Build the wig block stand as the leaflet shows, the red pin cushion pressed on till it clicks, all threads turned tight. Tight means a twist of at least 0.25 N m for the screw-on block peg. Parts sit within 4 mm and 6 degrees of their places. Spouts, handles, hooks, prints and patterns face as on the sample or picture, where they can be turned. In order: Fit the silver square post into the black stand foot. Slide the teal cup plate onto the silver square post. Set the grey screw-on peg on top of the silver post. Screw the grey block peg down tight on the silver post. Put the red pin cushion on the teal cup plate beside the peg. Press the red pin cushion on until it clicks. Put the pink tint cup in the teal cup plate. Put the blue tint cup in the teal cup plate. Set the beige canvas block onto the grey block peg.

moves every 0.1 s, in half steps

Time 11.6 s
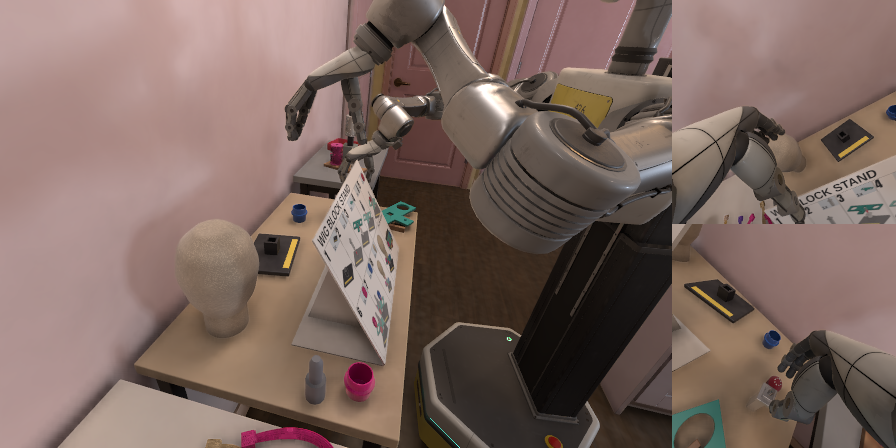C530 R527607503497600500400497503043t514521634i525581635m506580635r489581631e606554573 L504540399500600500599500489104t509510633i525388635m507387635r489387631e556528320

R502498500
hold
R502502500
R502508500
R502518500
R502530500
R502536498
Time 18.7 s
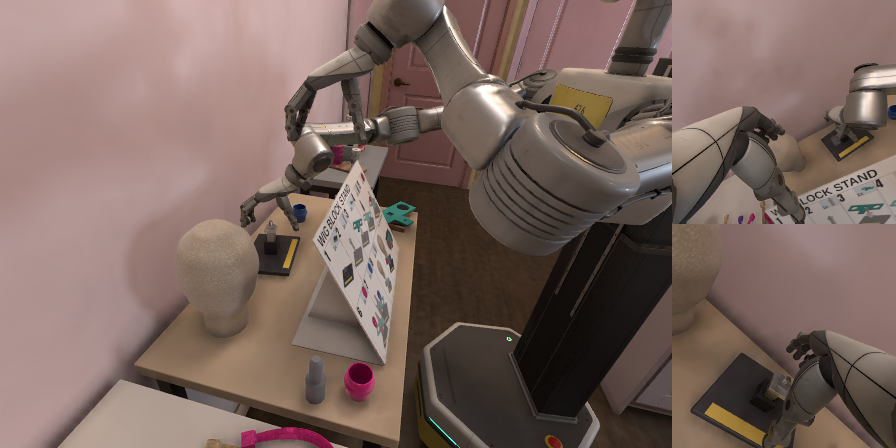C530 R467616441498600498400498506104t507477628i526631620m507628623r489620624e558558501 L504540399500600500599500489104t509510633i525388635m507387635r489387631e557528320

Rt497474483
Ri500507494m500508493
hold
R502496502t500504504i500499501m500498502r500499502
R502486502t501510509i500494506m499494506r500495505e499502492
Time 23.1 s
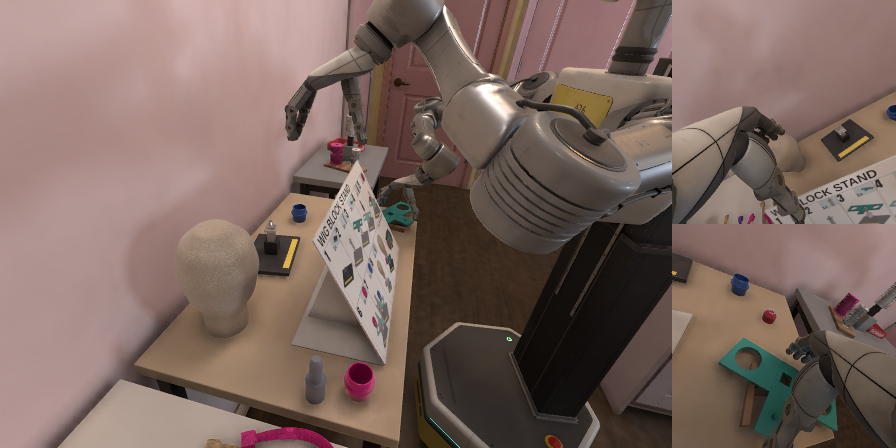C530 R562628494493599492428500569104t508481628i525622630m506623630r489623626e596561564 L504540399500600500599500489104t509510633i525388635m507387635r489387631e556528320

hold
R502504500
R502512500
R502520500
R502524500t500502501i500496502m500498501r500499501
R502520500t501505503i500493504m500495503r500495503
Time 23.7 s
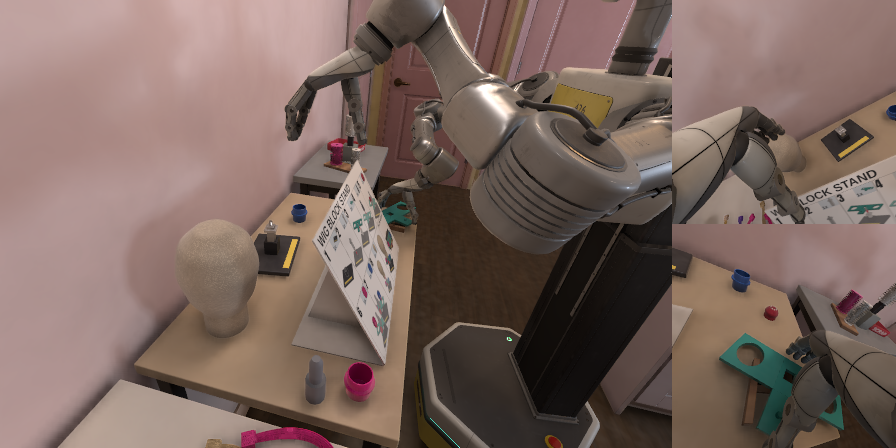C530 R562631494493599492428500569104t508481628i525622630m506622630r489623626e597563564 L504540399500600500599500489104t509510633i525388635m507387635r489387631e556528320

R502512500500502500500m500495503r500495503
R502506500t500505503i500494503m500495503r500495503
Rt500501500i500498501m500495503r500495503
Rt499492496i500497501m501500500r500495502
Rt499502500i499491503m500498500r500498501
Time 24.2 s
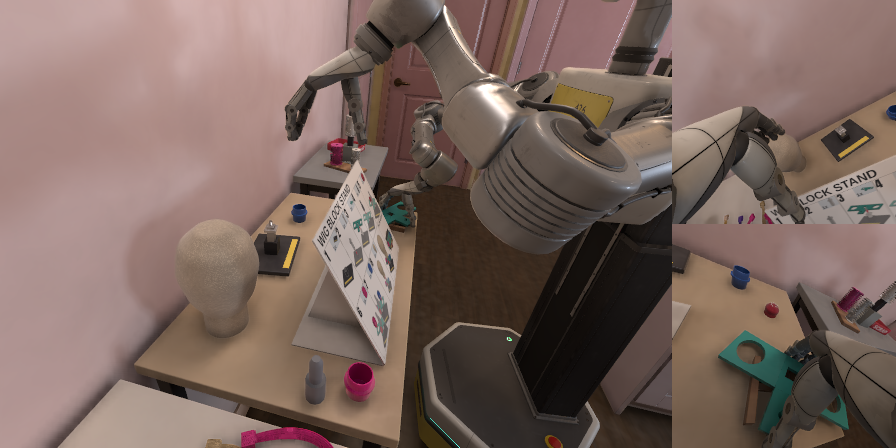C530 R562634495493599493428500570104t508481629i525616633m507616634r489615631e597564563 L504540399500600500599500489104t509510633i525388635m507387635r489387631e556528320

Rt499517505i499487504m500495500r500498500
Rt499525506i499483504m500492500r500496501
R502488500t498523505
R500474500t499528503i499477504m500489502
R496458498500496500500t499527503
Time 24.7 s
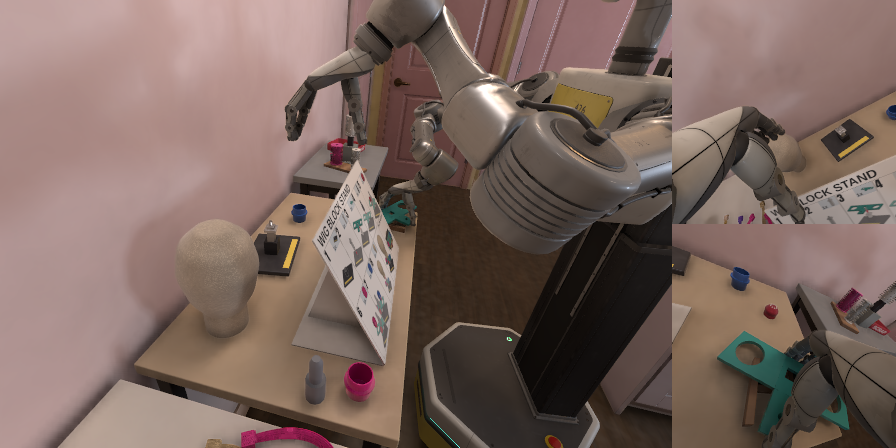C530 R562633495493599492428500570104t508484630i525614634m507613633r489614631e597563564 L504540399500600500599500489104t509510633i525388635m507387635r489387631e556528320

R486448495500494500500t499526503i499476504m500488502r500495501
R459444489500490500500t499524503m499487502
R432446481500486500500t498524503
R414448478500484500500t498524503
R408452476500484500500t498524503
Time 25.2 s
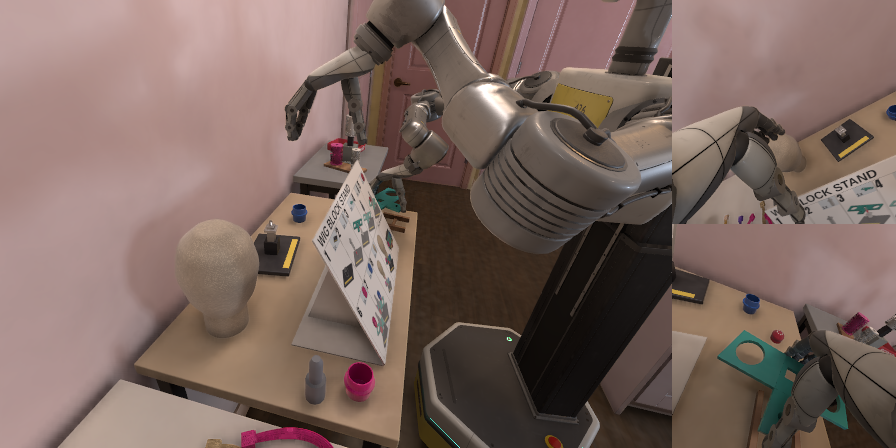C530 R551619492494599492423500563104t508485631i525614634m507614635r489614631e590552562 L504540399500600500599500489104t509510633i525388635m507387635r489387631e556528320

R406454475500484502500t498525503
R404456473500484502500t498524502
R404460471500482502500t498524502
R404460469500482502500t498524502
R405464465500482502500t498522502i498474505
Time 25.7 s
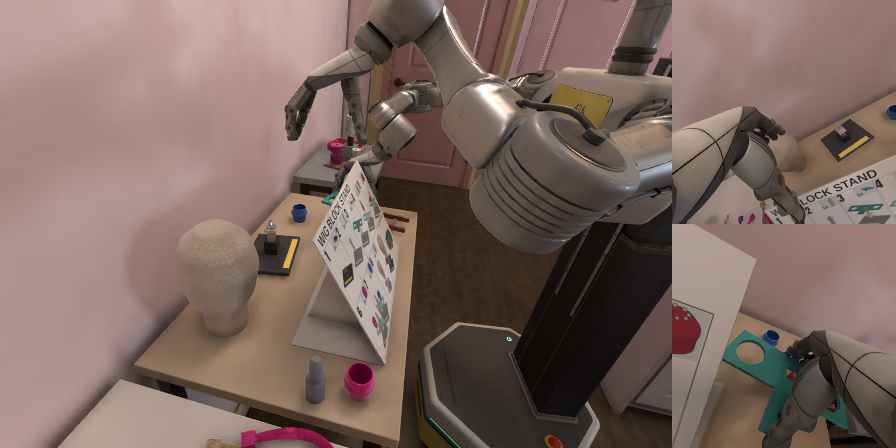C530 R522607483496600491413500549104t508486631i525615634m507614635r489615630e580544555 L504540399500600500599500489104t509510633i525388635m507387635r489387631e556528320

R405466461498482502500t497522502r500493502
R407468455498482502500t497522502
R410472450500482502500t497522502
R414478444500480502500t497513500i499480504m500490501r500495501e457506437
R417482436500480504500t497507499i499484504m500492501r500496501e457510429
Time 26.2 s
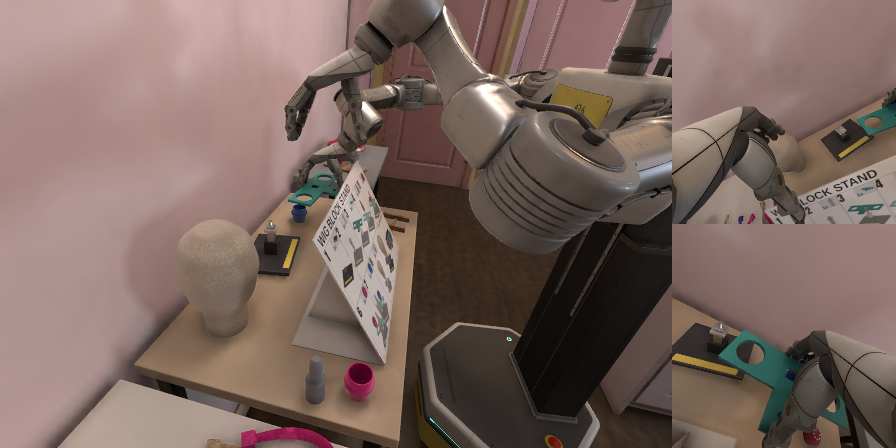C530 R497600471498600491406501533104t508485631i525615634m507614635r489615631e569542542 L504540399500600500599500489104t509510633i525388635m507387635r489387631e557528320

R423488427498480504500t497504499i499486504m500494501e456508421
R428494421498480502500t497512501i499481504m500491501r500495501
R438504414500482502500t497523504i499477504m500489501r500495501
R446512412500482504500t497525504i499477504r500494502
R458524415498484504500t497525504r500494502
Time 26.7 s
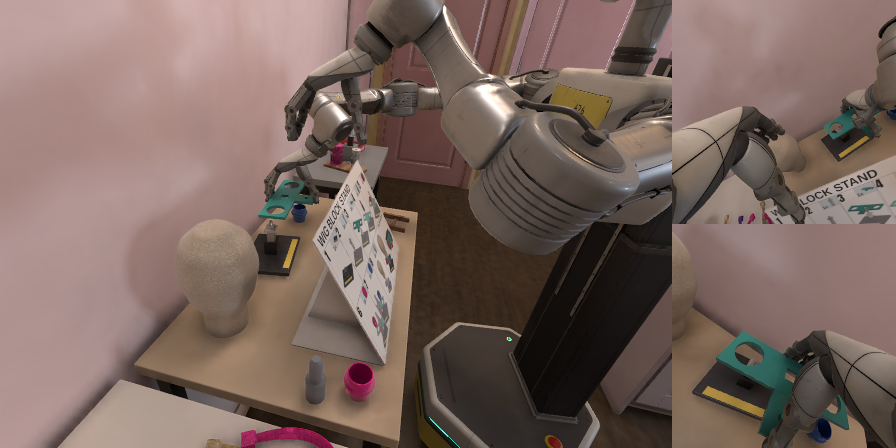C530 R478600449500600490401501515104t508483629i526612635m507612635r489612631e558543519 L504540399500600500599500489104t509510633i525388635m507387635r489387631e557528320

R471532428498486502500t497525504m500491501
R485532453500490502500t497525504r500495501
R494526478500494504500t497525504
R502516494t497525504
Rt497525504
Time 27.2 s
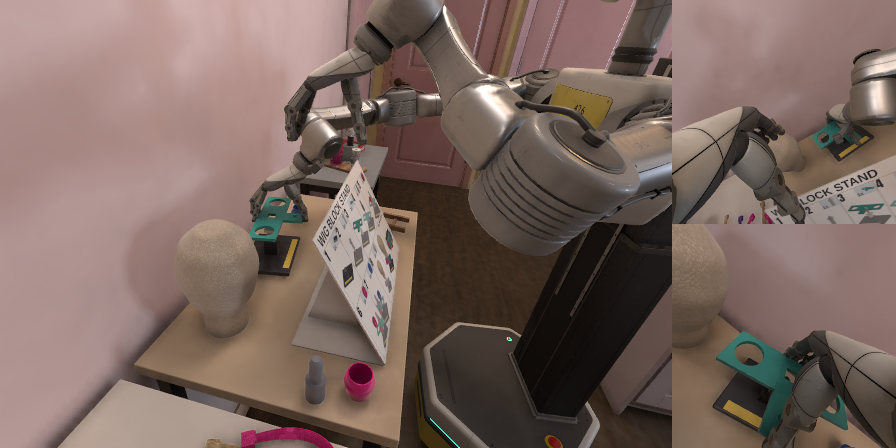C530 R473607438499599490400500507104t508483629i526612635m507612635r489612632e556546508 L504540399500600500599500489104t509510633i525388635m507387635r489387631e556528320

Rt497525504
Rt497525504i498478504
Rt497525504
R502498502t497525504
Rt497525504
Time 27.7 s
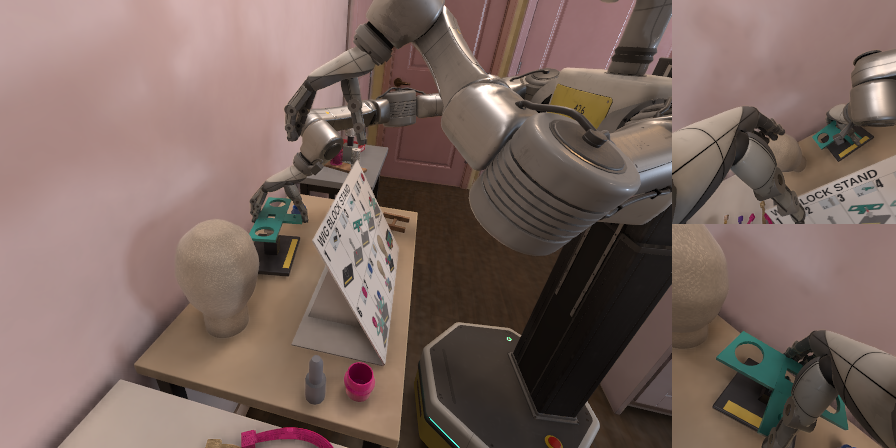C530 R473607438499599490400500507104t508483629i525612635m507612635r489612632e556547508 L504540399500600500599500489104t509510633i525388635m507387635r489387631e557528320

R500502502500502500500t497525504
R498508500502504500500t497525504
R498516500t497525504
R500520500t497525504
R502520502t497525504
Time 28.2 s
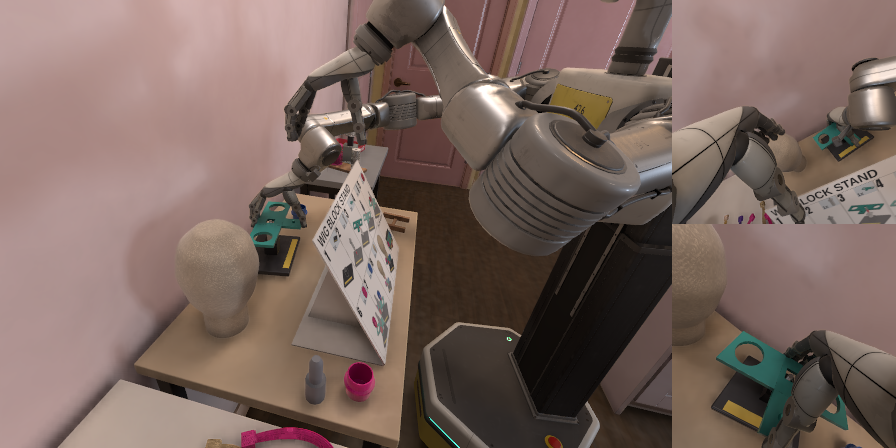C530 R472612438499600491400500509104t508483629i525612635m507612635r489612632e556548506 L504540399500600500599500489104t509510633i525388635m507387635r489387631e557528320

R504516502t497525503
R504512502t497525503
R502508502t497524503i498477504
R502504502t497524503i498476504
Rt497524503
Rt497524503
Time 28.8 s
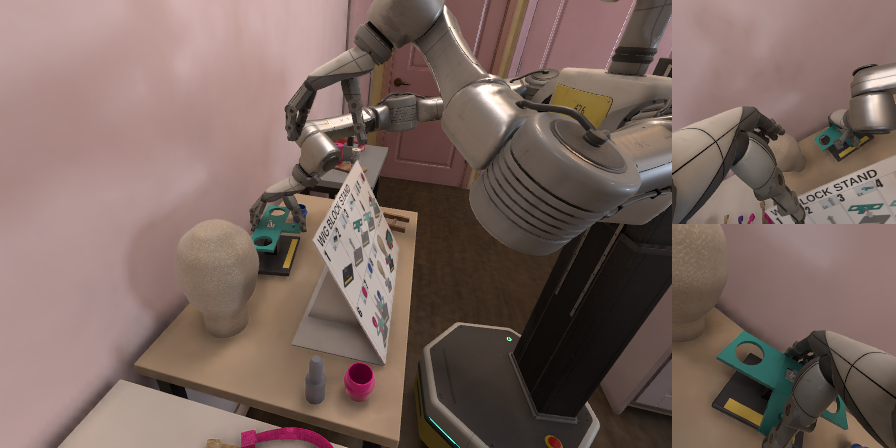C530 R472614438499600491400500509104t508484630i525613635m507612635r489613632e556550505 L504540399500600500599500489104t509510633i525388635m507387635r489387631e557528320

Rt497524503
Rt498518503i499482504m499492501r500495501 Lt500498500i500502500m500502500r500502500
Rt499506501i500494501m500497500r500498500 L502490498t501495501i500505501m500505500r500505500
Rt500499500i500501500m500501500r500501500 L501486490t501492500i500508500m500508500r500508500
R502496502r500501500 L498504470t501491500i500509500m500510500r500510500
R502494502t500499500i500500499m500501500r500501500 L494530450t502490500i500510500m500511500r500510500
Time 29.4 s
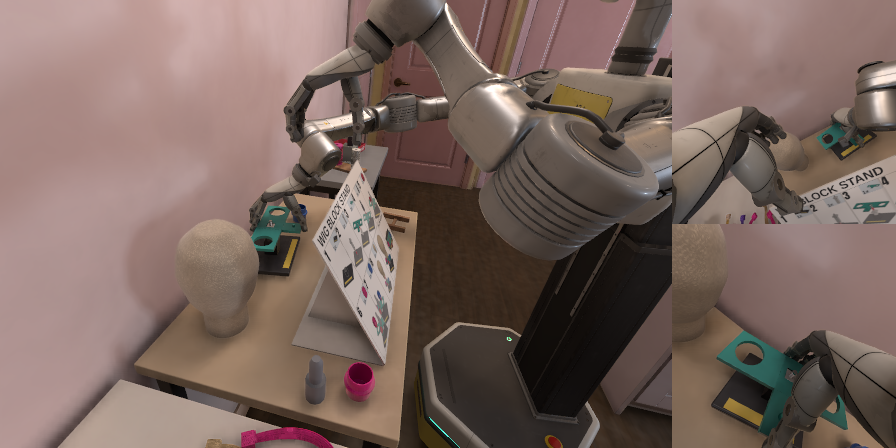C530 R472614438499600491400500509104t508481629i526615634m507614635r489614631e556550505 L503541394500600500599500489086t510500634i525399635m506398635r489397631e558527317

R502486502t500500499i500500499m500501499r500501499 L491548430500502500500t502490500i500510500m500511500r500510500
R504474502t500498498i500503498m500503498r500503498 L490554420t502490500i500510500m500511500r500510500
R511458509t500497497i500508494m500506496r500507496 L490556416t502490500i500510500m500510500r500511500
R520448525t500497498i500510493m500507496r500507496e502484532 L488556415t502489500i500510500m500510500r500511500
R538454549t500499500i500506496e513490563 L488554415500502500500t500496500i500502500m500501500r500506500
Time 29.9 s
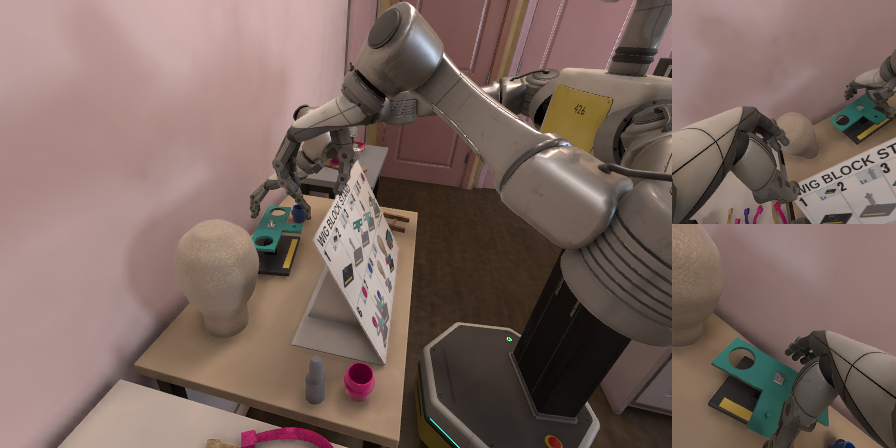C530 R475605441498600491400499509104t508479627i525621629m507621631r489622627e556546510 L499556372500600500599500488053t513484634i525415636m506414635r489414631e572535302

R553468572t500500501 L490554415t501482498i499510499m500505499r500505500
R564478584t500502501 L494556416498502502500t500501500i500503500m500503500r500502500
R568482585 L496560418t500500501i500503500m500505500r500502500
R572486585m499500500 L498566420t499504501
R572494583 L503570428500502500500m500501500
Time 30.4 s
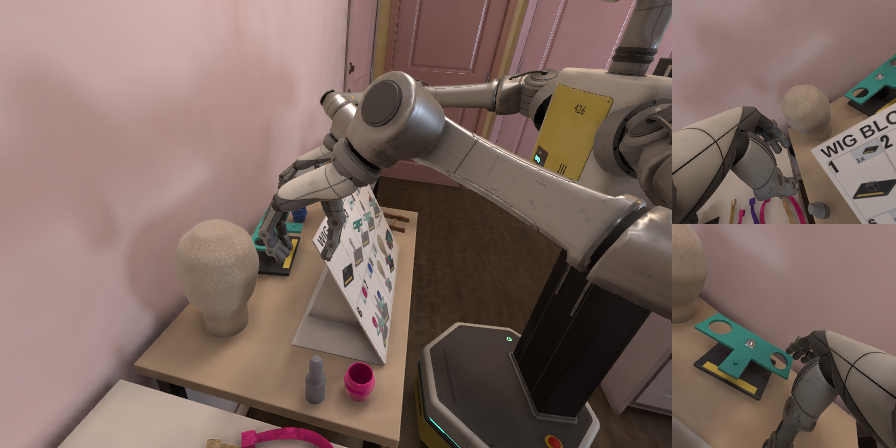C530 R492600462498600491400499509104t508481628i525622629m507622630r489623626e566543536 L498573350500600500599500486046t514480634i524419635m506419635r489417631e589538290

R574506581 L508578437
R574518579 L512586447500502500500
R567530569 L517592459e535522485
R558540558 L522594470500502502500
R541536539 L521590484
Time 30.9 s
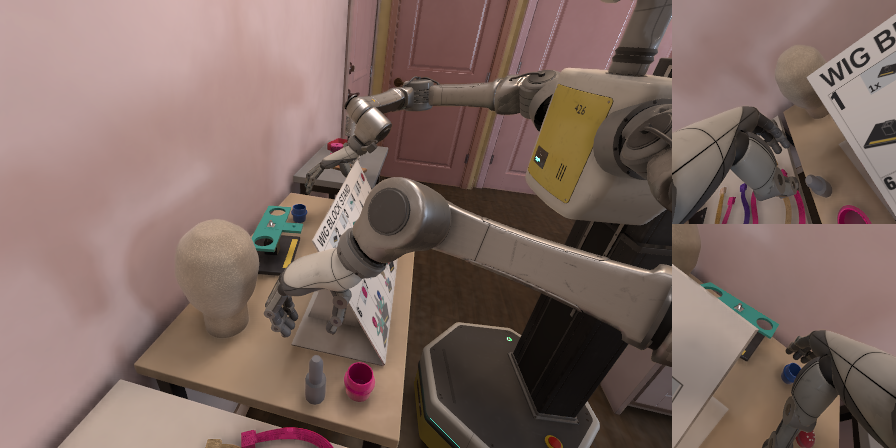C530 R508607480498600491400499509104t508481628i525622629m506622630r489623626e580543555 L501597338500600500599500483045t514480634i524419635m506419635r489418631e601543285

R526526522 L518582495
R511512509 L512560499
R504504504 L506536502
L504514502500502500500
L504502502
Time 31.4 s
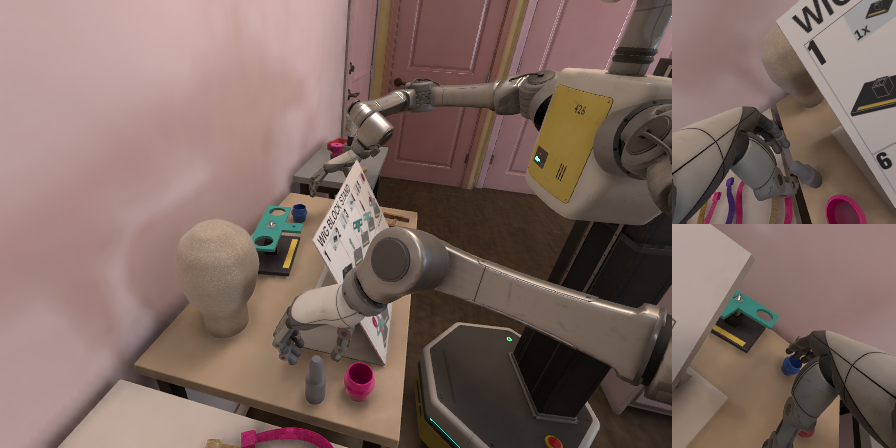C530 R510610482499600491400500509104t508481628i525622629m506622630r489623626e583545558 L503609337500600500598500483045t514480634i524419635m506419635r489418631e603550285

hold
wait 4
L502496502
R504498502 L504494502
hold
R502498504
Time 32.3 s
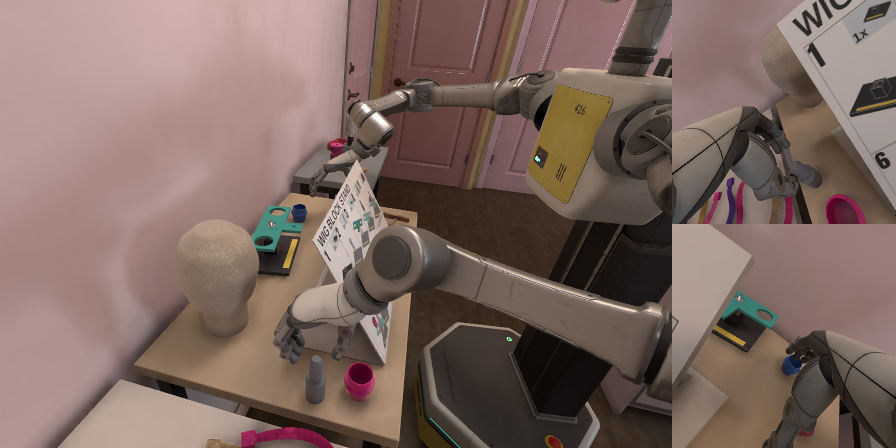C530 R510610482499600491400500509104t508481628i525622629m506622630r489623626e583545558 L503608338500600500598500483045t514480634i524419635m506419635r489418631e604550285

L502498502
hold
L502502502
L502508502
L502520500
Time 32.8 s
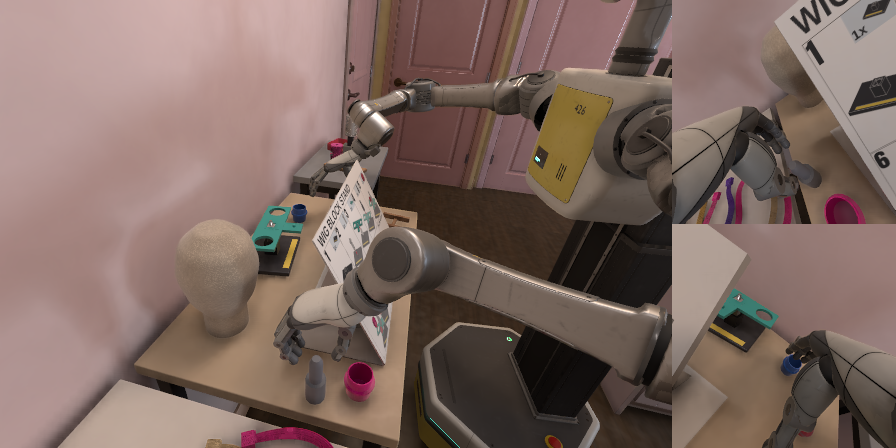C530 R510610482499600491400500509104t508481628i525622629m506622630r489623626e583544558 L504609338500600500598500483045t514480634i524419635m506419635r489418631e604551285

L502536500
L502548502498500500500
L502556502
L502558502
L502554502
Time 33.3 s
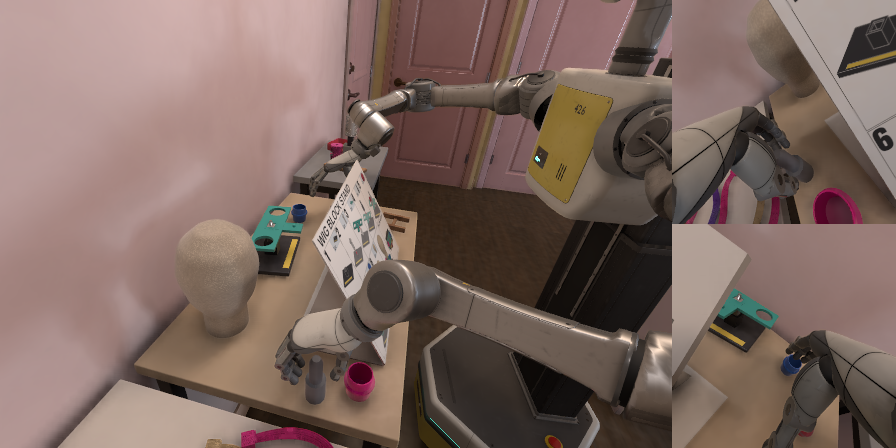C530 R510610482499600491400500509104t508481628i525622629m506622630r489623626e583545558 L503623337500600500598499483045t514480634i524419635m506419635r489418631e604560287

L502540502t501496500i500503500m500503500r500504500
L502524500t501493500i500507500m500507500r500507500
L502512500t501495500i500505500m500509500
L502504502t501496500i500505500m500505500r500505500
Lt501496500i500505500m500504500r500505500
